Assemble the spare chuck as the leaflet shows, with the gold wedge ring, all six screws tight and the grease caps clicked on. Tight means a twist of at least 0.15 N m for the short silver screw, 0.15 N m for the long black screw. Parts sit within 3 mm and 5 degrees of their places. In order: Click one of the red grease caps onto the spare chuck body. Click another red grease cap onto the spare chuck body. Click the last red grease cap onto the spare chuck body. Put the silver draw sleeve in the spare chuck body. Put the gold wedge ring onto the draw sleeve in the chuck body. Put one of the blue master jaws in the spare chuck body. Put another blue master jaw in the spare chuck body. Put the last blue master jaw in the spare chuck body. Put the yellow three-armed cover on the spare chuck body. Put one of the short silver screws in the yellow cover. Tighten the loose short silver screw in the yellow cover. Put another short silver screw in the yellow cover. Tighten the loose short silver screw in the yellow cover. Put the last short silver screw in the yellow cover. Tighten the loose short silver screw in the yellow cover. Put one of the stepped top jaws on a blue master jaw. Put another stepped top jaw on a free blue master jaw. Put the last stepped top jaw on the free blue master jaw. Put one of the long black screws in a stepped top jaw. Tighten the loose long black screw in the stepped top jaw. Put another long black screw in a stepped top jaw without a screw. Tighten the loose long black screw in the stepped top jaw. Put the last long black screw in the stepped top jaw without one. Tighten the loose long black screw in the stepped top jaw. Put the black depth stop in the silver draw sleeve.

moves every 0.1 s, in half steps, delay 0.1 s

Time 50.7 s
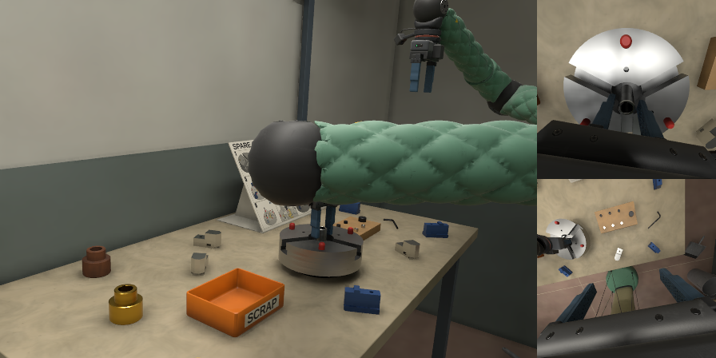C512 R606502564500600500559500581110e701502624 L539593518500600500576500565038e512525395

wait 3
L500498500
hold
hold
L501498497
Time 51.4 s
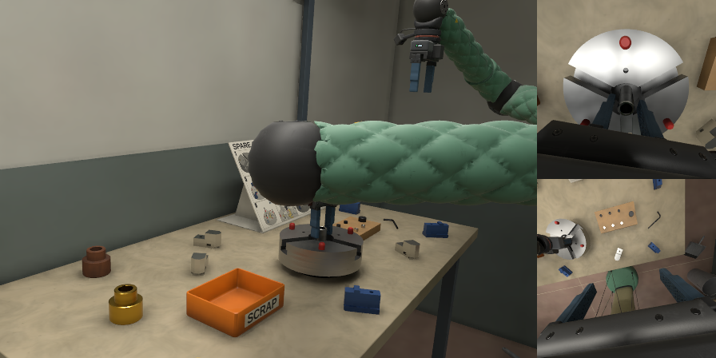C512 R606502564500600500559500581110e701502624 L539593518500600500576500565038e512525395

hold
L501494497
L501480497
L501466497
L496458493
L485456486500500500505
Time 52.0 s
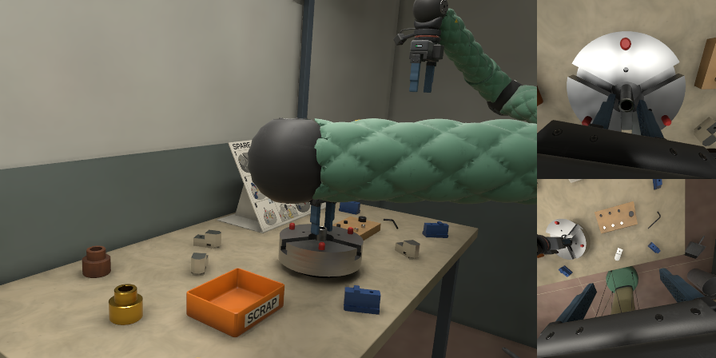C512 R606502564500600500559500581110e701502624 L539590518500600500576500565038e512524395

L455464466e499482466
L428474447500498500500
L406482432500496500500
L400492426500496500500
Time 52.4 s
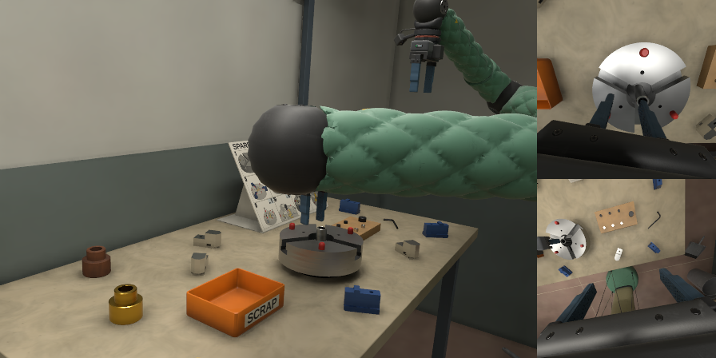C512 R606502564500600500559500581110e701502624 L529582512500600500576500565043e512520386

L396496423e507500432
L397498425498496501505
L398498427499496503500
L400502426501496502500
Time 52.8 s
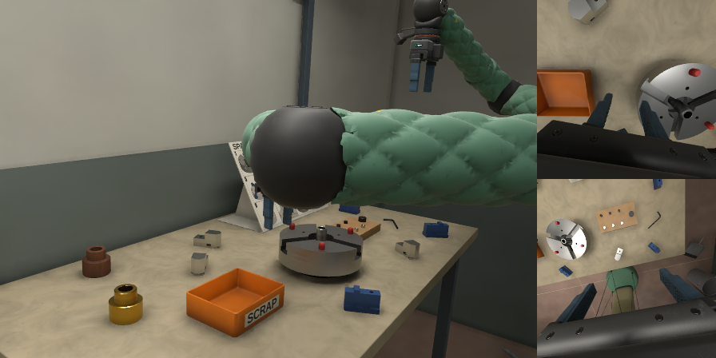C512 R606501563500600500559500581110e701501624 L507581496500600500574500567048e514519369

L402500429500496500500e508500458
L398502427498496501505
L397502428
L398504427501496502503
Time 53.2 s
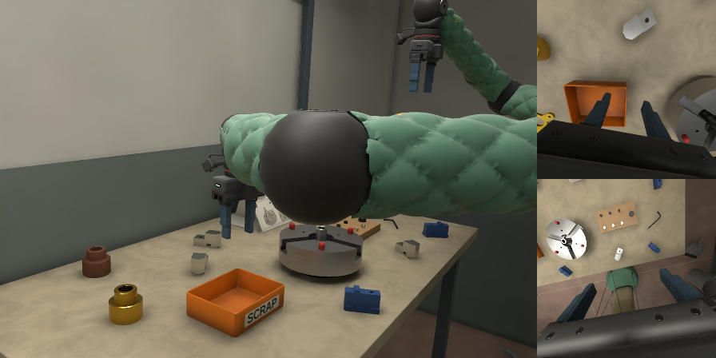C512 R606502563500600500559500581110e701502624 L485582480500600500572500569053e517519357

L399504428501496502500e504504484
L397506425498496501500e501502495
L399508428e499506503
L404512433501496502504e499510503
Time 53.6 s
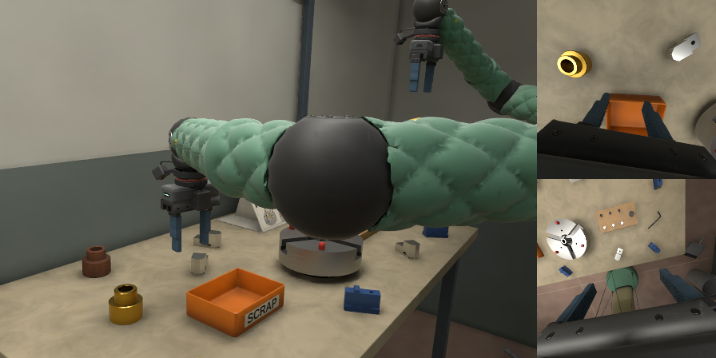C512 R606502563500600500559500581110e701502624 L462584464500600500570500571056e519520350

L406516432e498514508
L416522437499498503500e494514517
L444524458498498501500
L472522479
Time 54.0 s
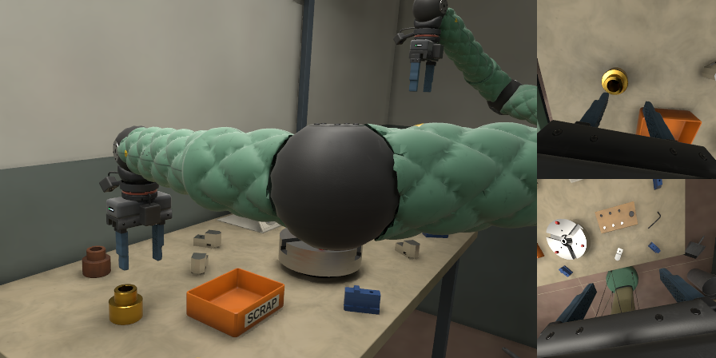C512 R606501563500600500559500581110e701502624 L442589449500600500569500572060e520521348

L491508496
hold
hold
hold
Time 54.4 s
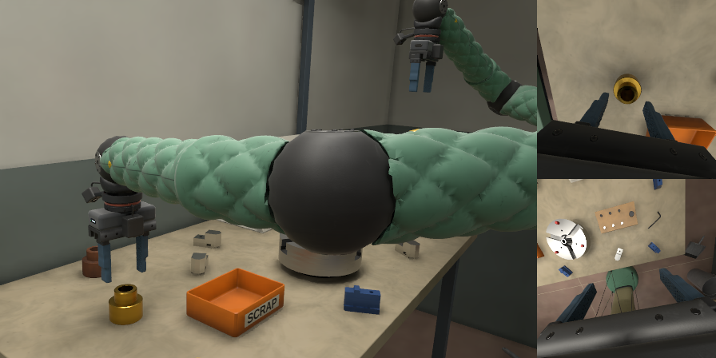C512 R606502563500600500559500581110e701502624 L437592446500600500569500573060e519523349

hold
hold
L504496502
L505496504
hold
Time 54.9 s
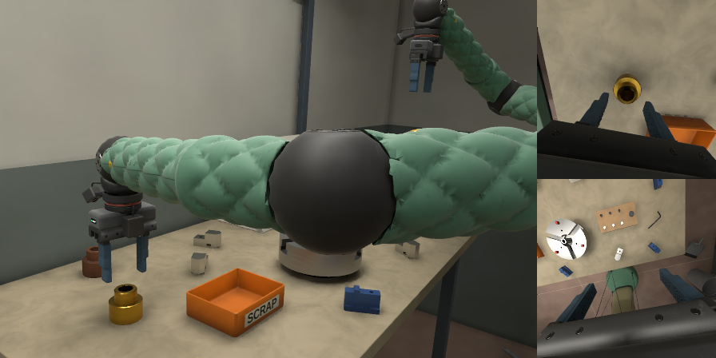C512 R606502563500600500559500581110e701502624 L438592446500600500569500573060e519523349

hold
hold
L503508498
L503522498
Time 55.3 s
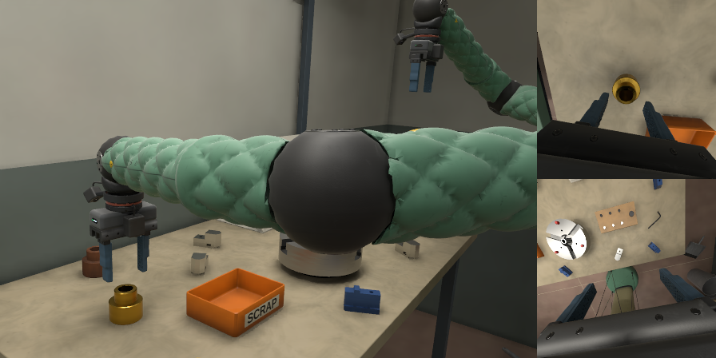C512 R606502563500600500559500581110e701502624 L438592446500600500569500573060e519523349

L502534499501498502500
L503536501
L503526501
L503512501
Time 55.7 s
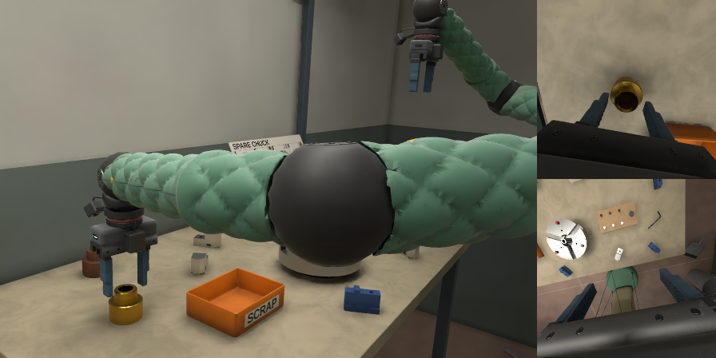C512 R606502563500600500559500581110e701502624 L438600446500600500568500573060e519526349

L503502501
hold
hold
L502496499500500500460
L502496499500500500460
